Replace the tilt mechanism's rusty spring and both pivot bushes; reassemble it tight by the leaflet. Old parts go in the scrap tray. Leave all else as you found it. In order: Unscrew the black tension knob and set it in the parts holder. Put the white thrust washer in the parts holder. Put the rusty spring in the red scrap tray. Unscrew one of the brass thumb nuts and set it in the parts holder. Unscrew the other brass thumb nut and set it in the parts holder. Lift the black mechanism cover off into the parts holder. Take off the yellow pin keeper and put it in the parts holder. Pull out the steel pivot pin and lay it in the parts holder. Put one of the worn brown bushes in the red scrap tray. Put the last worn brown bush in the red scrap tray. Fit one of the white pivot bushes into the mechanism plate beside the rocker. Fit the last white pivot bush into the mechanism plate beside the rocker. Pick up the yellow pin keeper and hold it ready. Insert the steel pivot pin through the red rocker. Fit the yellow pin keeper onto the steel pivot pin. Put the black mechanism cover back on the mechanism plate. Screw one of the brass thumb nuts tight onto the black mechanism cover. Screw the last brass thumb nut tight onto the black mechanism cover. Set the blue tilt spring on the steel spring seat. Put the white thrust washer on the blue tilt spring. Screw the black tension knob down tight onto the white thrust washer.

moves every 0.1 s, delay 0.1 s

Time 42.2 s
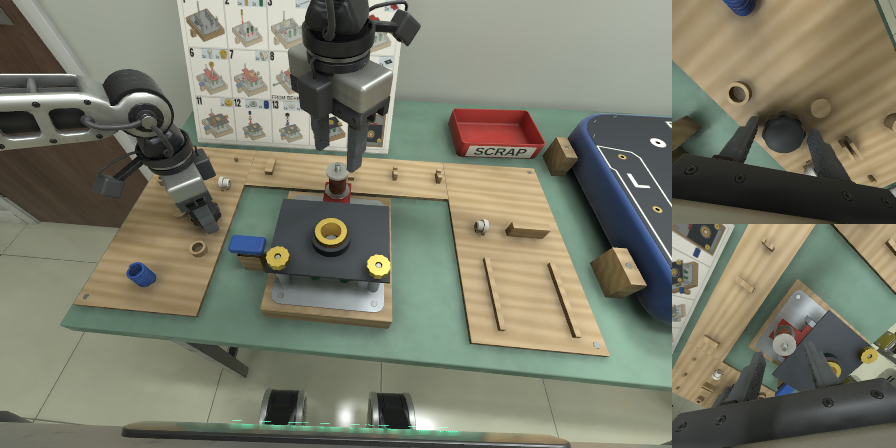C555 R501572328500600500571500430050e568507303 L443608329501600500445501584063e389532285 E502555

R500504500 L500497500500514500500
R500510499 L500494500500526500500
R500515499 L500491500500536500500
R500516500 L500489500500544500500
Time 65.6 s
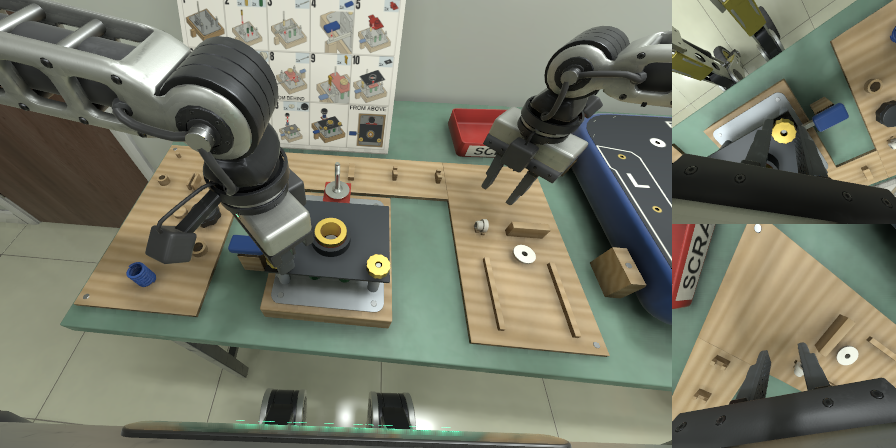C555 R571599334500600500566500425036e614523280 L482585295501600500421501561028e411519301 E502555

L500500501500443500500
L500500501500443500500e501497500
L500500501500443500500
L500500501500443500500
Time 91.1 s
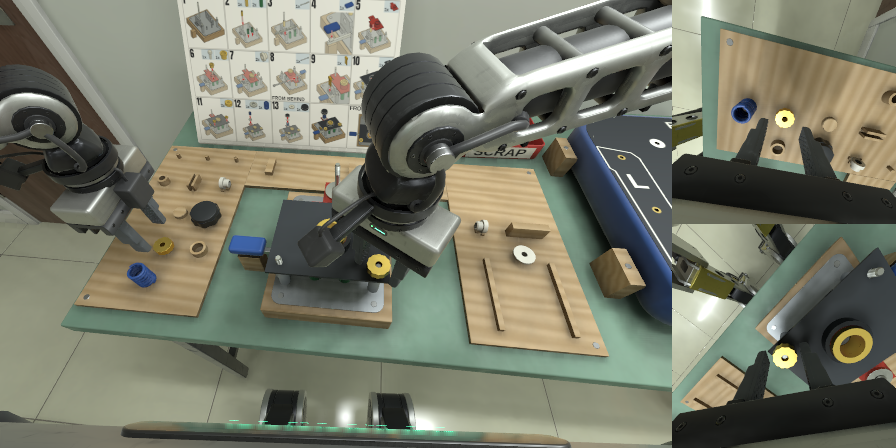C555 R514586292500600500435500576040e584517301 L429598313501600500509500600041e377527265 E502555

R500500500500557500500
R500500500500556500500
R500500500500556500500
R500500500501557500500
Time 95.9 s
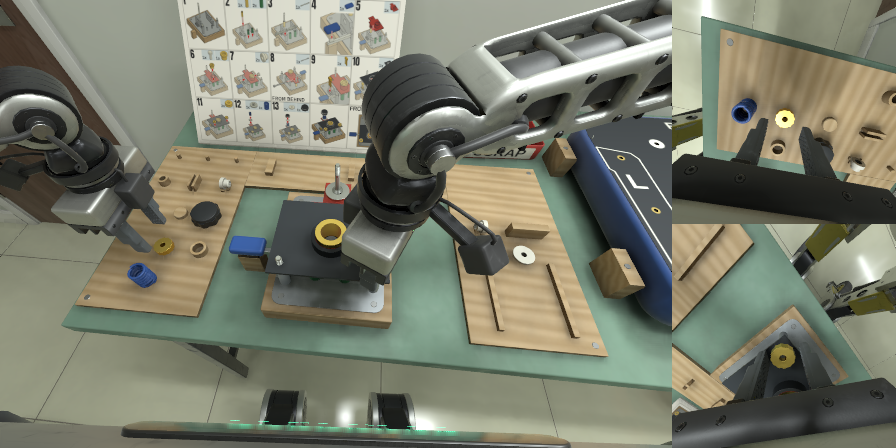C555 R514586292500600500431500427040e584519302 L429599312500600500509500600041e377527265 E502555

R500500500500557500500e500497500
R500500500500557500500
R500500500500557500500e499495499
R500500500500557500500
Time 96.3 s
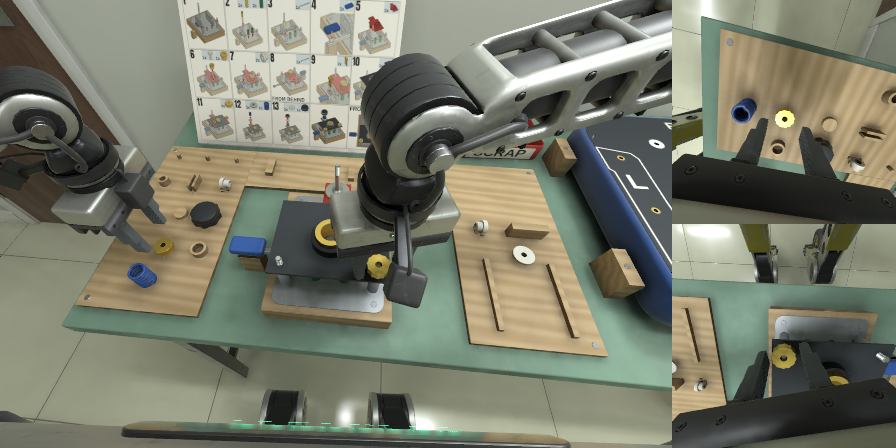C555 R514586292501600500400501503040e584518301 L429599313500600500509500600041e377528265 E502555

R500499500500557500500
R500499500500557501500
R500500500500557500500
R500501500500556500500e499496500
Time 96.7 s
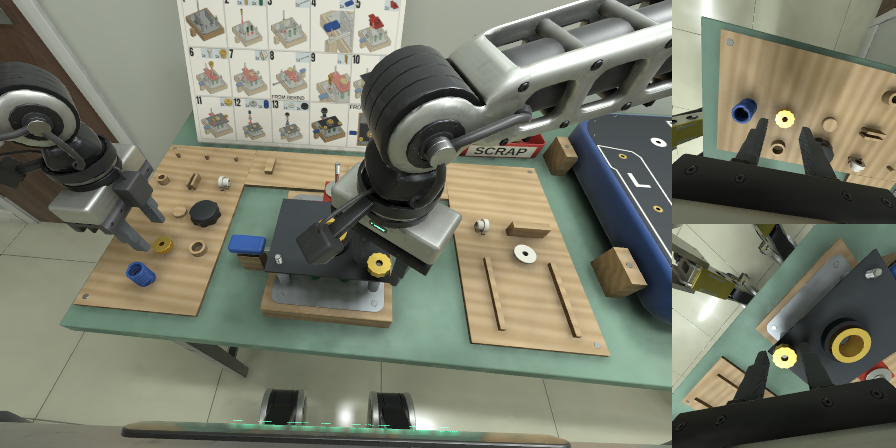C555 R514585292500600500435500576040e584516301 L429598312500600500509500600041e377527265 E502555

R500501500500556500500
R500500500501557500500
R501500500500557500500
R500500500500557500500e499494499
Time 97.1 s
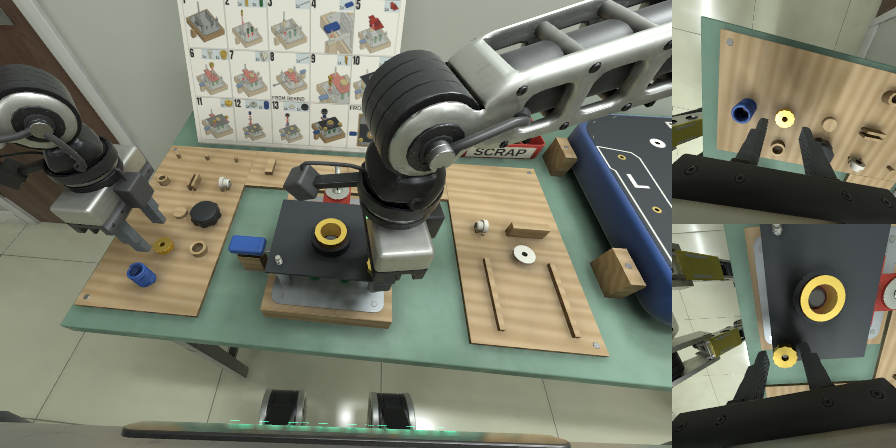C555 R514586292500600500513500599040e584515301 L429598313500600500509500600041e377527265 E502555

R500500500500557500500
R500499500500556500500
R500500500500556500500
R500500500500557500500
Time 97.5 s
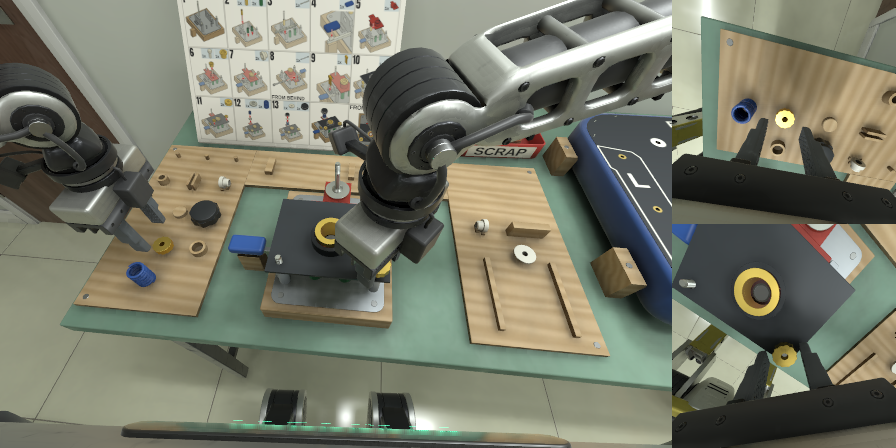C555 R514586292500600500582500557040e584513301 L429598312500600500509500600041e377527265 E502555

R500500500500557500500
R500500500500557500500e498493499
R500500500500557500500
R500500500500557500500
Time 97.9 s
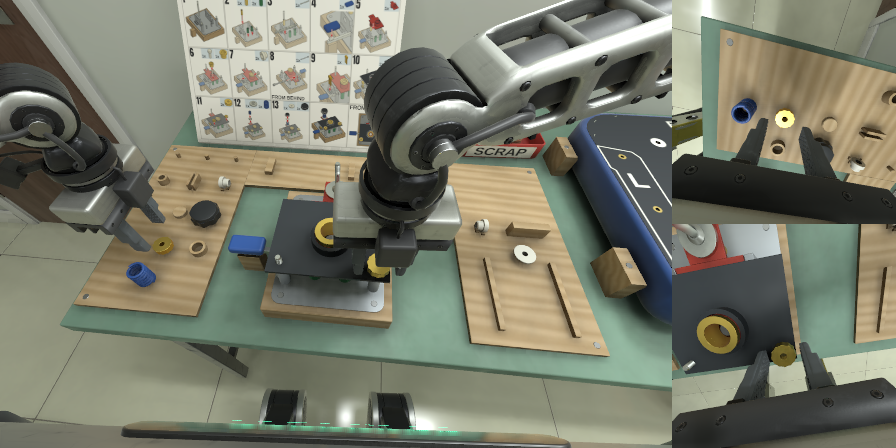C555 R514586292500600500597500476040e583511300 L429598313500600500509500600041e377527265 E502555

R500500500500549500460
R500500500500510499500
R500500500500468499500
R500500499500447500500e501501500
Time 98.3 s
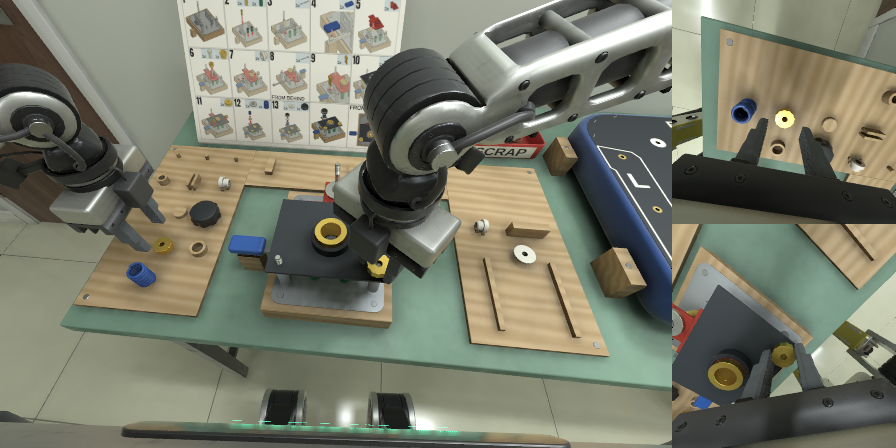C555 R514586292500600500581500442028e583512301 L429598312501600500509500600041e377527265 E502555

R500500499499443500500
R500500499499443500500
R500500500500443500500
R500500500500443500500
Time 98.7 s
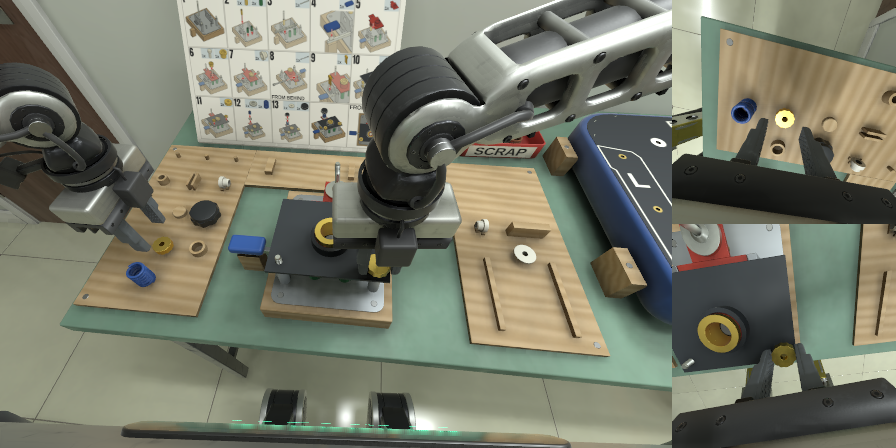C555 R514586292500600500598500521028e583513301 L429598312500600500509500600041e377527265 E502555

R500500500500443500500e501501500
R500500499500443500500
R499500499500443500500
R499500499500443500500
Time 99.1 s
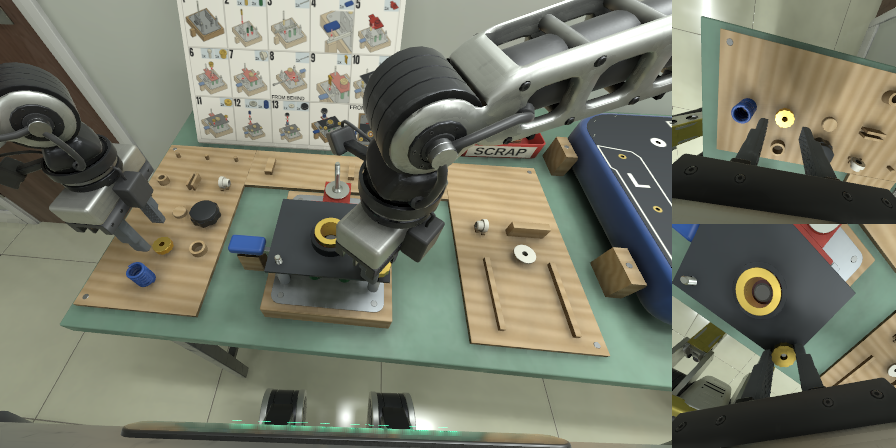C555 R514585292500600500550500587028e584514301 L429598312500600500509500600041e377527265 E502555

R499500499500443500500
R499500499500444500500e500500500
R499500499500444500500
R499500499500443500500
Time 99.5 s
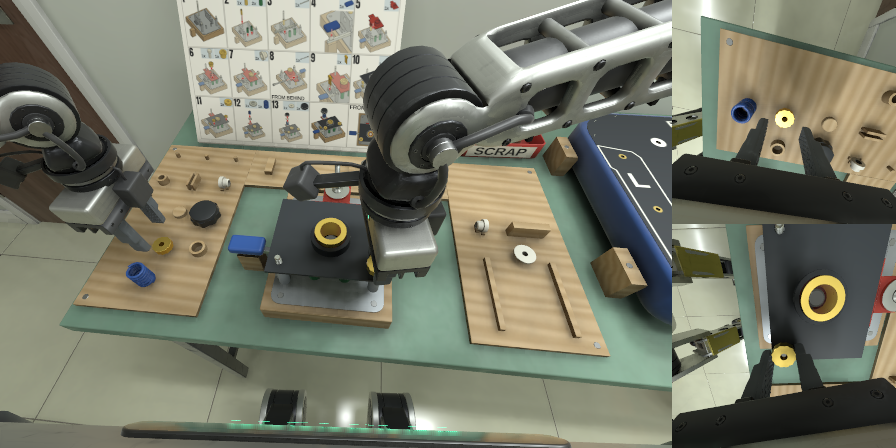C555 R514585292500600500470500595028e584515301 L429598312500600500509500600041e377527265 E502555

R499500499499443500500
R499500498499443500500
R499500498500443500500e500502501
R500500498499443500500
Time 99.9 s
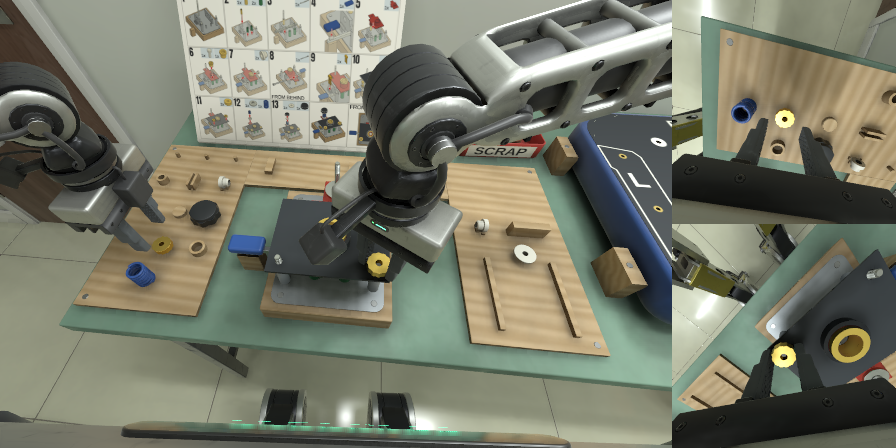C555 R514585292500600501409500541028e584517301 L429598312500600500509500600041e377527265 E502555

R500500498499443500500
R500500498499443500500
R500500498500443500500e499501500
R500500498500443500500
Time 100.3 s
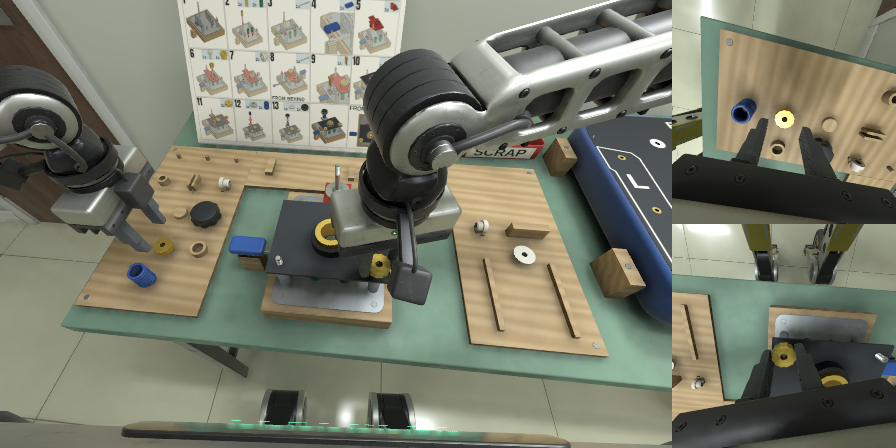C555 R514586292500600500409500459028e585519301 L429598312501600500509500600041e377527265 E502555

R500500498499443499500
R500500498499443499500
R500500498500447499500
R501500499500466500500e500497499
